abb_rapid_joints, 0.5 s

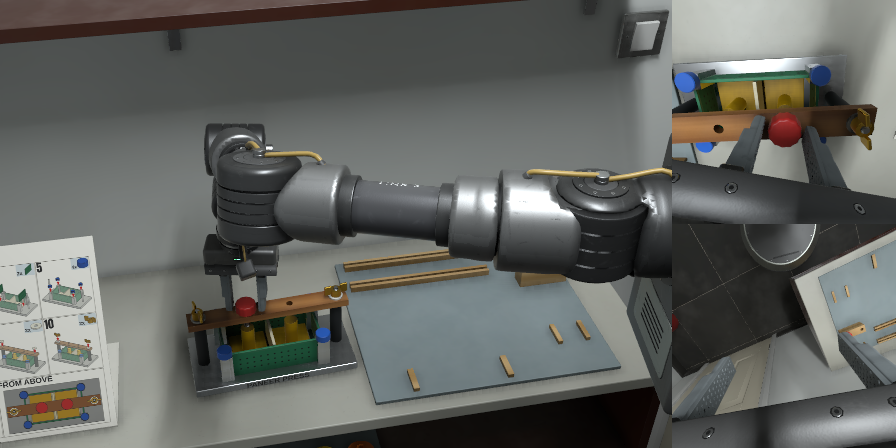R joints 154 6 -125 119 -35 44 -154, 381 -62 450, 0 0 -100, 0 100 0, 110. L joints 87 84 -105 78 -73 3 83, 358 695 131, 0 0 -100, 2 100 0, 41. Torso joints 850. Base. Camera -712 527 1066, 81 2 -59, 1 -100 -1
T_ROB_R: MoveAbsJ [154.3,5.7,-124.7,119.2,-34.6,44.3,-154.1], vmax, fine, tool0;
T_ROB_R: g_MoveTo 110.0;
T_ROB_L: MoveAbsJ [87.4,83.7,-105.0,77.6,-72.7,3.4,83.2], vmax, fine, tool0;
T_ROB_L: g_MoveTo 41.2;
Set_torso [850.2];
Set_base [0.0,0.0,0.0];

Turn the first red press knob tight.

T_ROB_R: MoveAbsJ [154.3,5.8,-124.8,119.3,-34.6,44.3,-154.2], vmax, fine, tool0;
T_ROB_L: MoveAbsJ [86.0,83.9,-103.3,77.8,-72.9,3.1,98.2], vmax, fine, tool0;
T_ROB_L: g_MoveTo 1.2;
Set_base [-0.1,0.0,0.0];
